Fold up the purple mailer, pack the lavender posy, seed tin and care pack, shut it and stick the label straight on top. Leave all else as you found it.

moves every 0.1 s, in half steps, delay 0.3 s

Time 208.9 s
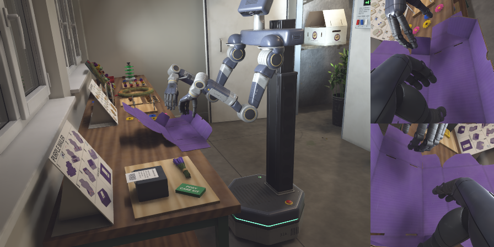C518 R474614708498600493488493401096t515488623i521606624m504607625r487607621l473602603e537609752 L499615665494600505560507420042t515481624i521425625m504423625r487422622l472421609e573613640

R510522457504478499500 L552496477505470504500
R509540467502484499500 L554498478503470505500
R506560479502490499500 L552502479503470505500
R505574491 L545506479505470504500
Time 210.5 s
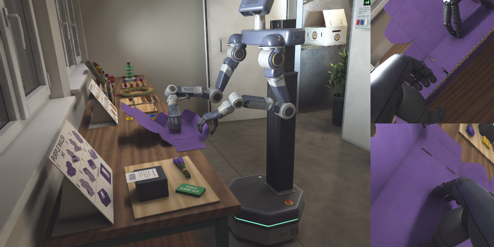C518 R477645692499600497514498401096t514487623i521606624m505606624r487607621l473602603e538610747 L518638649474597502596526490044t515483624i521424625m504424625r487423622l472421609e627617661

Rm498500502 L498500501
L496500501
Rm498499502
hold
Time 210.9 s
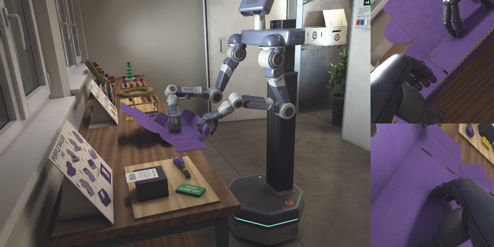C518 R477645692499600497515497401096t515487622i521606624m505607625r487607621l473603603e538610747 L518638649474597502596526490044t515483624i521424625m504424625r487423622l472421609e627618661

Rt502501501m498499502
hold
Rt502501500
hold
hold
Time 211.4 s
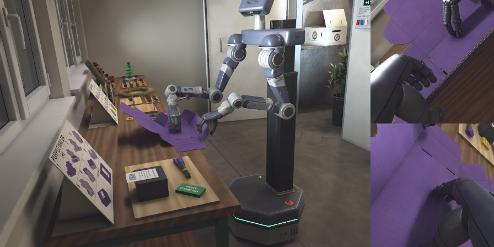C518 R477645692499600497515497401096t515488623i521606624m504607625r487607621l473603603e538610747 L518638649474597502596526490044t515483624i521424625m504424625r487423622l472421609e627618661

Rt502501500m498498502
Rt502502501
Rt502503501
Rt502504501m498498501
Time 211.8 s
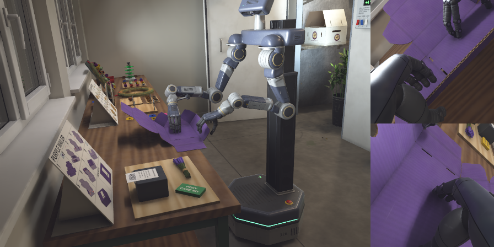C518 R477645692499600496515497401096t515488623i521606624m504607626r487607621l472603603e538610747 L518638650474597502596526490044t515483624i521424625m504424625r487423622l472421609e627618661

hold
Rm498497501
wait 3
Rt503503500m498496501
hold
Rm498495502
Rt503504501
hold
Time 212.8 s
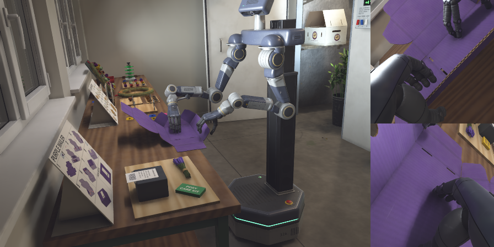C518 R477645693499600497515497401096t515489623i521606624m504608625r487607621l472603603e538610747 L518638650474597502596526490044t515483624i521424625m504424625r487423622l472421609e627618661

Rm497494502
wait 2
R503520503t502504501
hold
Rm498494502
L497500497
L473496486499502496500
L445488472499506489500
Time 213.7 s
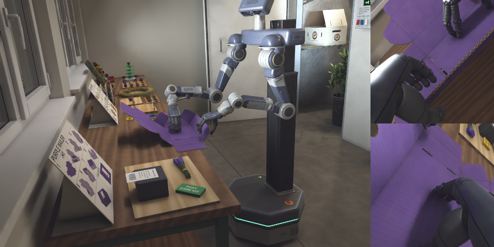C518 R477645692499600497515497401096t516489622i521606624m504607625r487607621l472603603e538610747 L518638649474597502596526490044t515483624i521424625m504424625r487423622l472421609e627618661

L433476481500506492500
L435466501
Rm498494502 L443466526
Rt501504501 L450470544
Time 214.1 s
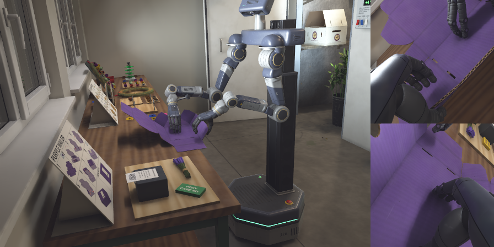C518 R477645692499600497515497401096t516489622i521606624m504607625r487607621l472603603e538610747 L508635646479598503597521487045t515483624i521424625m504424625r487423622l472421609e612621654

Rm498493502 L464480554t501497500
L478490558500500500500
L490500559t501497501
L496504551t502497501
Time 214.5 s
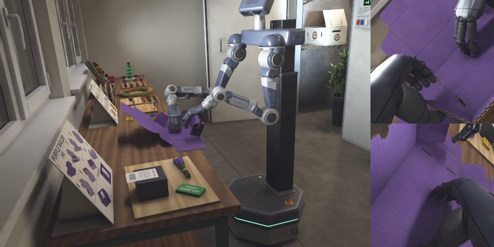C518 R477645692499600497515497401096t516489622i521606624m504607625r487607621l472603603e538610747 L498629652479598503597521487046t514485624i521424625m504424625r487423622l472421609e602621650

L507494498
L515478438t502498500
Rt501504501 L507470407501496496500
Rm499493503 L492472402505490491500t500501499
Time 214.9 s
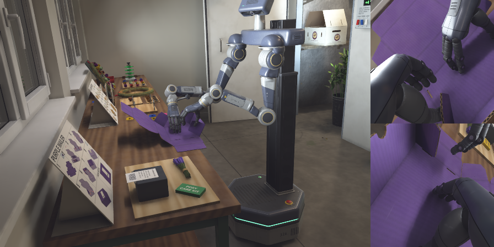C518 R477645692499600497515497401096t516489622i521606624m504607625r487607621l472603603e538610747 L496628662479598503597521486043t515482625i521424625m504424625r487423622l472421609e599621649

L471478411507482483500
Rm499492503 L453482423508478479500
L435492434510478480500
Rt500504501 L420502444509480482500t500501500
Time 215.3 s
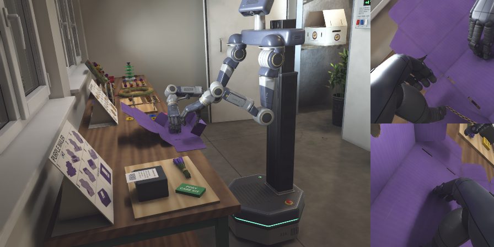C518 R477645692499600497515497401096t516489622i521606624m504607625r487607621l472603603e538610747 L495622642486599505599515494043t515482624i521424625m504424625r487423622l472421609e590619645

Rm498492502 L409514462508484488500
L403524477506488493500
L407534484505490495500
L416542487504492495500
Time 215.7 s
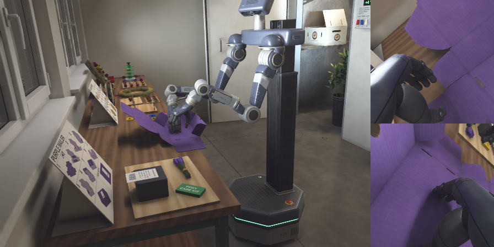C518 R477645692499600497515497401096t516489622i521606624m504607626r487607621l472603603e538610748 L481622630498599510600502508044t515482624i521424625m504424625r487423622l472421609e575613639

Rm498492501 L448560494502494494500
L484574504501498496500
L523550515494502500500
L551512525488506505500
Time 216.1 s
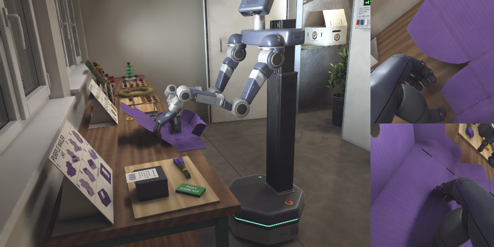C518 R477645692499600497515497401096t516489622i521606624m504607625r487607621l472603603e538610747 L462632627503599515599494515044t515483624i521424625m504424625r487423622l472421609e559603636

L564482532483510510500
Rt500504501 L565470537480514511500
L552466546485522508500
Rm499492503 L531466552493528504500i501502500
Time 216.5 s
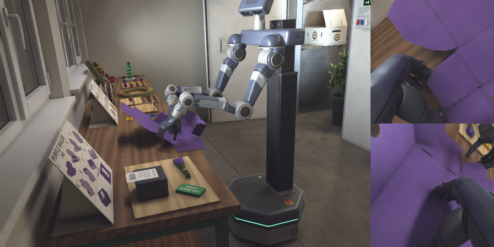C518 R477645692499600497515497401096t515488622i521606624m504607625r487607621l472603603e538610747 L470636631500600507599499512045t515483624i520422625m504424625r487423622l472421609e569610639

L507472556498530501500
L488482559500532500500
L479494559501530498500i501501500
L482502549501524498500
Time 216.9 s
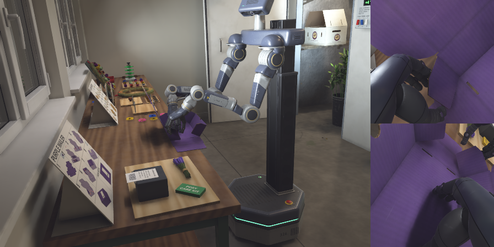C518 R477645692499600497515497401096t515489622i521606624m504606625r487607621l472603603e538610747 L478629641496600500600504493044t515483624i521424625m504424625r487423622l472421609e574614641

L501498498500518500500
L525492441502516501500i501499500
Rt500503500 L545492415504516507500
L558498419506518514500i500499500
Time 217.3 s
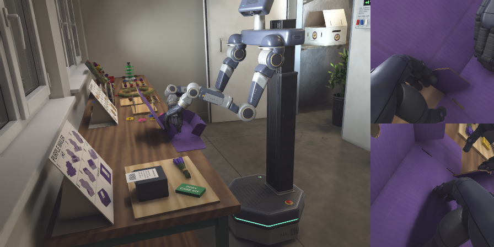C518 R477645692499600497515497401096t515489623i521606624m504607625r487607621l472603603e538610747 L475628650497600500597503476043t515483624i521425625m504424625r487423622l472421609e570612641

Rt500504501 L567504431507520519500i499499500
L568506442509520521500
L545504465506512516500
hold
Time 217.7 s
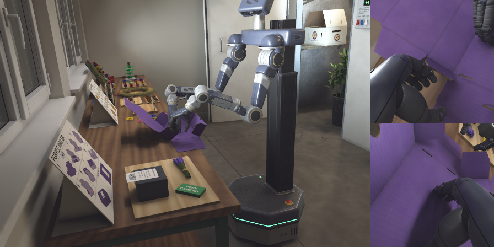C518 R477645692499600497515497401096t515489622i521606624m504607625r487607621l472603603e538610748 L485627633489599505592512464044t515483624i522424625m504424625r487423622l472421609e577614637

hold
Rm499492502
hold
hold
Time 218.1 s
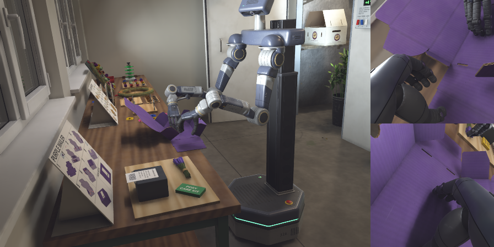C518 R477645692499600497515497401096t515489622i521606624m504606625r487607621l472603603e538610747 L492628627480598509588522457044t515483624i521424625m504424625r487423622l472421609e585617638

L500502500
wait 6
Rt500503500
hold
Rt500504501
hold
Rm499492501
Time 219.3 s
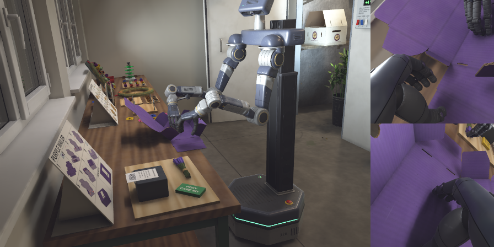C518 R477645692499600497515497401096t515489622i521606624m504606625r487607621l472603603e538610747 L492628627481598509588521457044t515483624i521424625m504424625r487423622l472421609e585617638

hold
hold
hold
hold
Rm498493503
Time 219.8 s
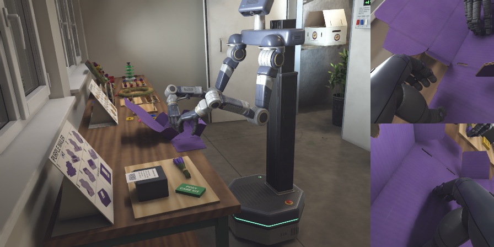C518 R477645692499600497515498401096t515489622i521606624m504606624r487607621l472603603e538610747 L492628627481598509588521457044t515483624i521424625m504424625r487423622l472421609e585617638

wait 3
Rt500503500
Rm499492502
Rt500504501
Rt500503501
hold
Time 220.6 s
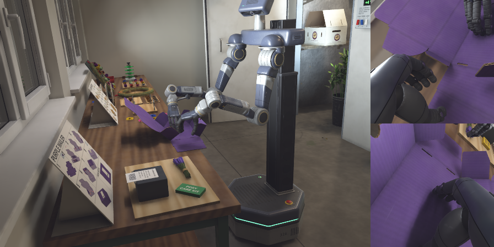C518 R477645692499600497515497401096t515489623i521606624m504607625r487607621l472603603e538610747 L492628627481598509588521457044t515483624i521424625m504424625r487423622l472421609e585617638

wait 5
Rt500504501
hold
hold
hold
Rm499493503
hold
hold
Rt500503500m499492502
hold
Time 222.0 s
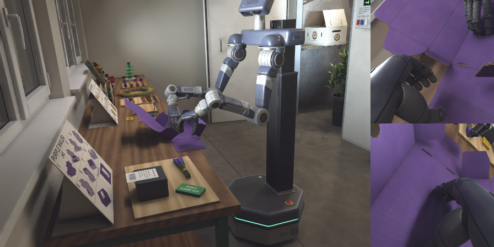C518 R477645692499600497515497401096t515489623i521606624m504606625r487607621l472603603e538610747 L492628627481598509588521457044t515483624i521424625m504424625r487423622l472421609e585617638

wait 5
Lt497518500i500485500m500487501r500485500l503497500
Lt496518501i499490501m500484502r501484500l502487497
Lt496523499i500492501m500484501r501484500l501487497
Lt496522496i500497501m500484500r500488499l500489497
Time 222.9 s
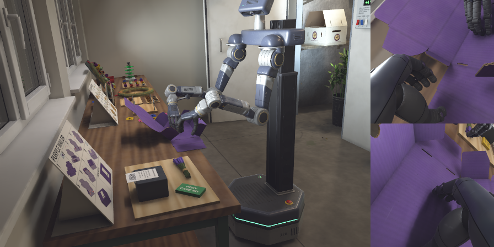C518 R477645692499600497515497401096t515489622i521606624m504607625r487607621l472603603e538610747 L492628627481598509588521457045t515483624i521423625m504423625r487423622l472421609e585617638

Lt497522493i500496500m500485498r500490499l500494499
Lt498519492i500495500r500492499l500496499
Lt498514493i500495500m500495499r500494500l499496499
Lt499509495i500496500r500496500l499495498
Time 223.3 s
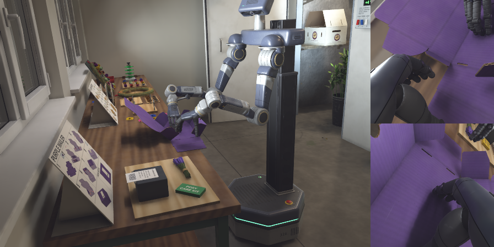C518 R477645692499600497515497401096t515489622i521606624m504607625r487607621l472603603e538610747 L492628627481598509588521457096t510515621i521410627m504399626r488401622l474405606e585617638

Rm498492501 Li500496500r500497500
Li500495499l499496498
Li500495499l499496498
Li500495499
hold
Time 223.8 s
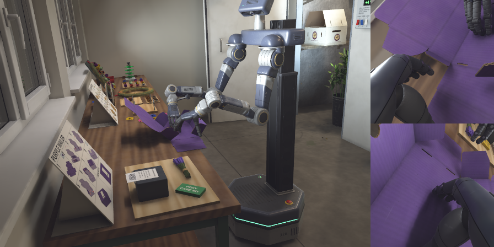C518 R477645692499600497515497401096t515489622i521606624m504607625r487607621l472603603e538610747 L492628627481598509588521457096t508527615i521404626m504394625r488394621l473400604e585617638

Li500497499
Li500496499
Rm499492503
L509502496505498497500
Rt501503501 L530506483516490496500
L545508471524482494500
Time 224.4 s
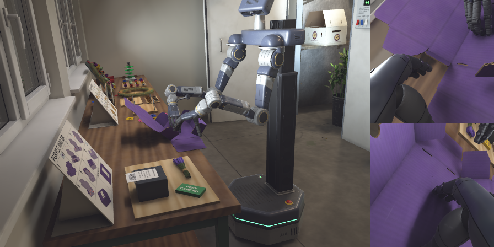C518 R477645692499600497515498401096t515489622i521606624m504607625r487607621l472603603e538610747 L492628627481598509588521457096t508528615i521395624m504394625r488393621l472396602e585617638

L552510469527480493500
L554510469527480491500
L554512469529482492500
L552512469529482493500
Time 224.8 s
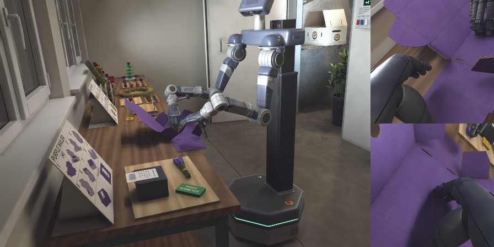C518 R477645692499600497515497401096t515489622i521606624m504606625r487607621l472603603e538610747 L500629623483596520592523469096t508528615i521394624m504394625r488393621l472396602e589618639

L552510471527480493500
L554510471527480491500
L554512471527480491500
L552516471527482491500
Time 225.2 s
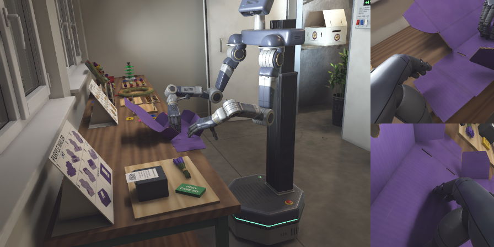C518 R477645692499600497515497401096t515489622i521606624m504606625r487607621l472603603e538610747 L512632617483591538597523488096t508528615i521394624m504394625r488393621l472396602e594620642

L549520472527482493500
L545532479529482493500
L537552487529482493500
L526568495528484495500
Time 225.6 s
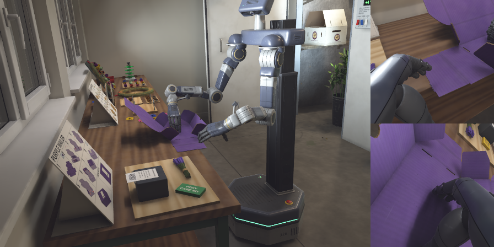C518 R477645692499600497515497401096t515489622i521606624m504606625r487607621l472603603e538610747 L523634611482582554598517507096t508528615i521394624m504394625r488393621l472396602e597620644

L520578503528486497500
L509574513523488498500
L492560527515494498500
L480538542508498500500
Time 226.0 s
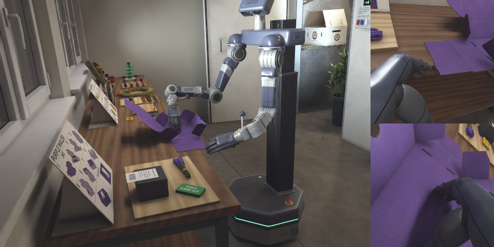C518 R477645692499600497515497401096t515489622i521606624m504606625r487607621l472603603e538610747 L531646609477569569597510523096t508528615i521394624m504394625r488393621l472396602e600621646

L477518552502500501500
Rm498493502 L482496549
L489474530498500501500
L494458513498500506500
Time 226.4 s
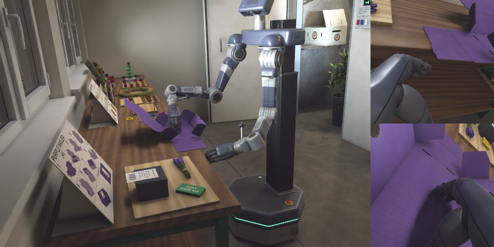C518 R477645692499600497515497401096t515489622i521606624m504606625r487607621l472603603e538610747 L529657616474561575596507528096t508528615i521394624m504394625r488393621l472396602e602621650

L496450507498500506500
L495448511496500505500i501500500
L492444514493498504500i501500500
L486440521492496506500i501501500
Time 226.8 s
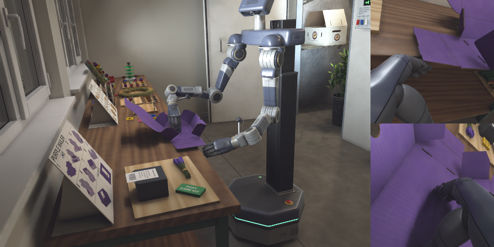C518 R477645692499600497515497401096t515489622i521606624m504606625r487607621l472603603e538610747 L527651622472561574596510528096t508528615i521394624m504394625r488393621l472396602e606621654

L474438532492496506500i501502501
L467440543490498506500i501504501
L462448554486498506500i500507502
L460458562486496506500
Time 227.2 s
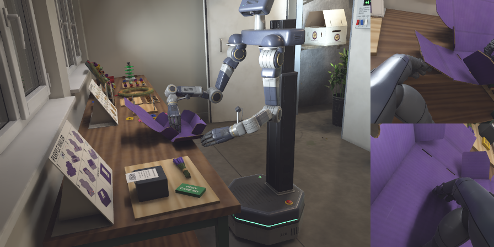C518 R477645692499600497515497401096t515489622i521606624m504606625r487607621l472603603e538610747 L523637627468564569594515529096t508528615i521396625m504394625r488393621l472396602e610621658

Rm499493501 L462466568486496506500i500506502
L467474572489496503500i500503501
L473482574492498500500i500497499
Rm499493502 L478488573495502496500i501487496
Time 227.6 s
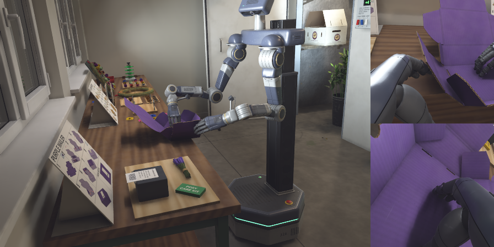C518 R477645692499600497515497401096t515489622i521606624m504606625r487607621l472603603e538610747 L516628637464569562593522530096t508528615i521403627m504394625r488393621l472396602e614621660

L481496569495504495500i502484495
L489504539497504495500i503485494
L505512474500498500500i503489495
L515522423501494502500i503494497
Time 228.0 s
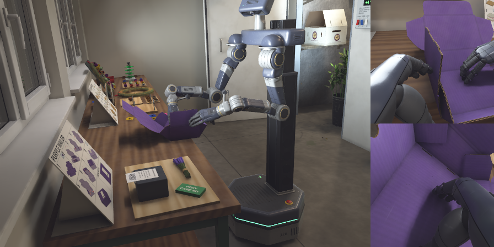C518 R477645692499600498515498401096t515489622i521606624m504606625r487607621l472603603e538610747 L510624653464573558593523529096t508528615i520397625m504394625r488393621l472396602e619620660

Rm499493503 L519540410503494505500i501498499
L517542426503494505500i499504502
L508526463
Li500501500
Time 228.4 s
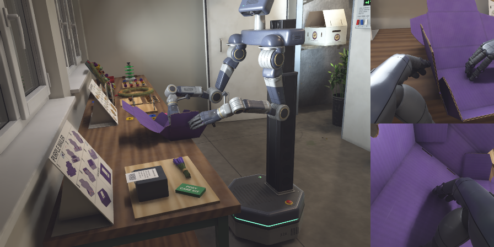C518 R477645692499600497515498401096t515489622i521606624m504607625r487607621l472603603e538610747 L512629643462573557592524531096t508528615i523388622m504394625r488393621l472396602e618620661

Rm499493502 L500500500
hold
hold
Li500501501
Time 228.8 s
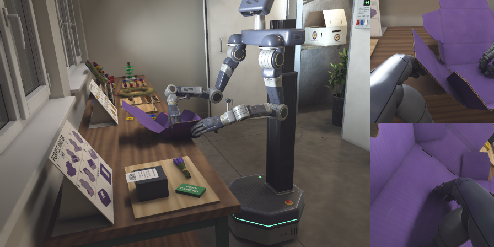C518 R477645692499600497515497401096t515490622i521606624m504607625r487607621l472603603e538610747 L513632638460572557591524533096t508528615i522391623m504394625r488393621l472396602e617620661

hold
hold
hold
hold
hold
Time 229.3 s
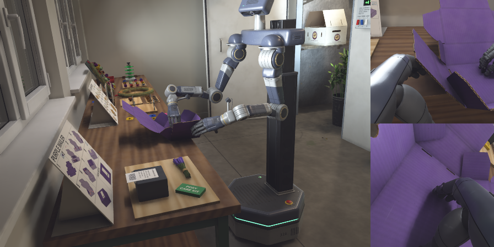C518 R477645692499600497515497401096t515490622i521606624m504606625r487607621l472603603e538610747 L513632638460572557591524533096t508528615i522391623m504394625r488393621l472396602e617620661

hold
hold
hold
Rt501502500
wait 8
Rm498492501
hold
hold
hold
R503490505t500510504i500497501m499490502r500496500l500497502
R503462505505502497500t500520503i500489501m500485501r500488500l500490505
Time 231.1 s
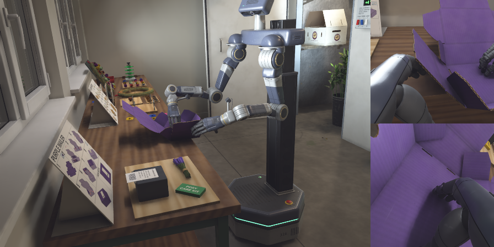C518 R477645692499600497515498401096t515489622i521606624m504607625r487607621l472603603e538610747 L513632638460572557591524533096t508528615i522392623m504394625r488393621l472396602e617620661

R502438501i500489501m501488500r500488500l500490505
R504428501t500508499i500488500m501490499r500488500l500490504
R504428501t500505499i500489500m501488500r500488500l500489502
R499432502t500508499i500489500m500488500r500488500l500489501
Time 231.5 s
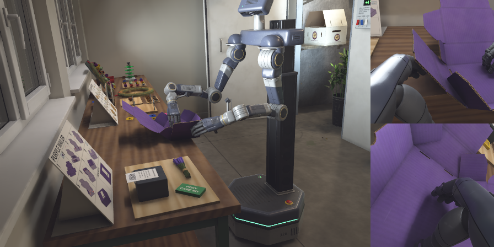C518 R477640693500600499514499401079t515503626i521598626m503594626r488599621l472597606e537610747 L513633638461572557591524533096t508528615i522392623m504394625r488393621l472396602e617620661

R490438507502500501500t500509500i500489500m500490500r500488500l500495500
R479444515504500499500t500503500i500491500r500495500l500496500
R471452523504502499500t500502500i500495500r500495500l500497500
R463462527504502499500t500505499i500497499m500498499r500497500
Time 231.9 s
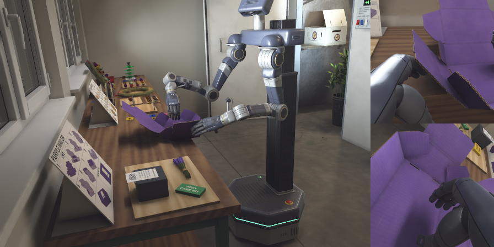C518 R477625693500600500514500401055t515513624i521584626m504581626r488584621l473583609e533607746 L513632638461572557591524533096t508528615i522392623m504394625r488393621l472396602e617620661

R458472532506502500500t501519497i499491499m500494499
R451480534506502500500t500502500i500498500m500499500l500499500
R448486537506502500500t499496501i500502501m500501501
R450490538508504502500i500504500
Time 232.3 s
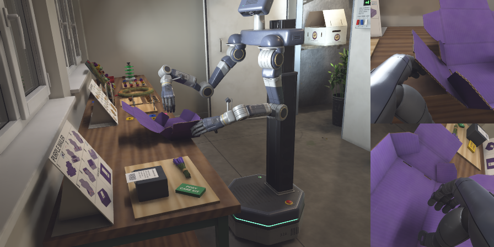C518 R469615698500600503513503401043t515518624i521576625m504576625r488578622l473580609e525600746 L513632638461572557591524533096t508528615i522392623m504394625r488393621l472396602e617620661

R455500533506502502500i500502500
R462512531504502501500m500501500
R470526527504502501500
R480536521504500501500
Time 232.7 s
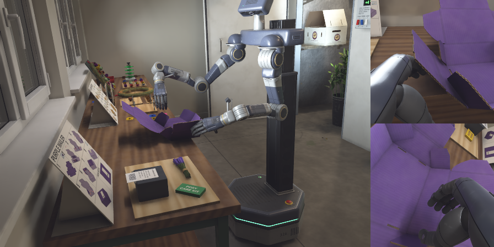C518 R457613707501600509511509401043t515518625i521576625m504576626r488577622l473579609e516590749 L513632638461572557591524533096t508528615i522392623m504394625r488393621l472396602e617620661

R490524512
hold
R502498501
hold
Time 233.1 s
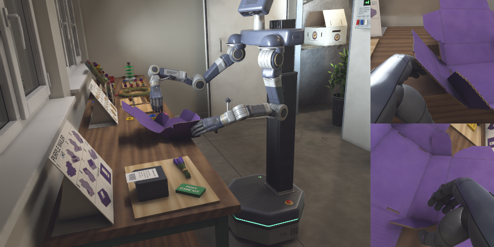C518 R452618712501599511511511401044t515518625i521576625m504577626r488577622l473579609e515588750 L513632638461572557591524533096t508528615i522392623m504394625r488393621l472396602e617620661

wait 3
R504498501
hold
R502498501
hold
hold
